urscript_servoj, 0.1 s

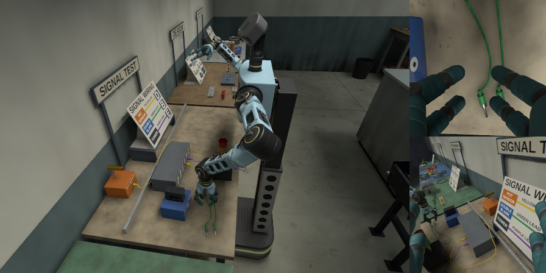R joints -4 60 44 100 -43 90 -128, 397 -366 543, 37 91 -16, 89 -40 -21, 112, tips 19 -66 131, 19 66 131, -19 66 131, -19 -66 131. L joints 56 105 -105 126 66 -45 31, 229 418 104, 1 -3 -100, -100 -4 -1, 25, tips 19 21 131, 19 -21 131, -19 -21 131, -19 21 131. Torso joints 894. Base. Camera 99 1082 973, 15 -79 -59, -98 -17 -3
servoj([-0.0667, 1.0439, 0.7635, 1.7437, -0.7492, 1.5715, -2.2387]) # right
rq_move(0) # right
set_thumb([0.019, -0.066, 0.131]) # right
set_index([0.019, 0.066, 0.131]) # right
set_middle([-0.019, 0.066, 0.131]) # right
set_ring([-0.019, -0.066, 0.131]) # right
servoj([0.9799, 1.8397, -1.8410, 2.1984, 1.1503, -0.7914, 0.5364]) # left
rq_move(197) # left
set_thumb([0.019, 0.021, 0.131]) # left
set_index([0.019, -0.021, 0.131]) # left
set_middle([-0.019, -0.021, 0.131]) # left
set_ring([-0.019, 0.021, 0.131]) # left
set_torso([0.894])
set_base([0.000, 0.000, 0.0000])

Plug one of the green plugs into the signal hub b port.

servoj([0.9837, 1.8338, -1.9047, 1.9804, 1.4485, -0.6370, 0.3860]) # left
set_index([0.019, -0.020, 0.131]) # left
set_ring([-0.019, 0.022, 0.131]) # left
set_base([0.000, 0.000, -0.0001])
